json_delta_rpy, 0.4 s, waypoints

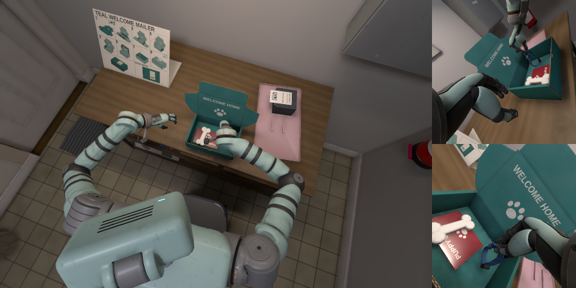R 499 -42 914, -1 0 -100, 98 17 -1, 0, tips 13 32 105, 18 41 105, 5 40 105. L 459 200 951, 18 -19 -97, -68 69 -26, 35, tips 13 -15 105, 18 -63 105, 3 -64 105. Base. Camera 140 -92 1797, 31 7 -95, 26 -97 1

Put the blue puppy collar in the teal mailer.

{"right": {"position": {"x": -21.8, "y": 1.0, "z": -51.8}, "rotation": {"roll": 0.2, "pitch": -0.2, "yaw": 0.0}, "thumb": {"thumb_x": 1.5, "thumb_y": 20.3, "thumb_z": -7.8}, "index": {"index_x": -2.4, "index_y": -12.1, "index_z": -5.8}, "middle": {"middle_x": -0.8, "middle_y": -5.5, "middle_z": -3.1}}, "left": {"position": {"x": 0.0, "y": 0.2, "z": -0.1}, "thumb": {"thumb_x": -0.2, "thumb_y": 0.1, "thumb_z": 0.0}, "index": {"index_x": 0.2, "index_y": -0.1, "index_z": 0.3}, "middle": {"middle_x": 0.4, "middle_y": 0.5, "middle_z": 0.3}}, "base": {"forward": 0.1, "left": -0.1, "turn_left": 0.0}}
